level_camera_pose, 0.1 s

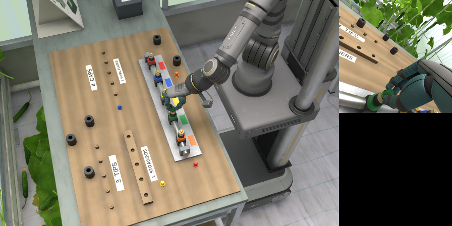R 11 1021 727, -11 99 -1, -99 -10 12, 8, tips 13 27 105, 20 48 106, 6 47 105. Base. Camera 1135, 0 82 57, 100 0 0
R503755432489599499401490512008t500500500i500500500m500500500 B500500500

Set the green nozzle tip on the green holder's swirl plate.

R503752432489599499401490511013t500497500i500503500m500502500
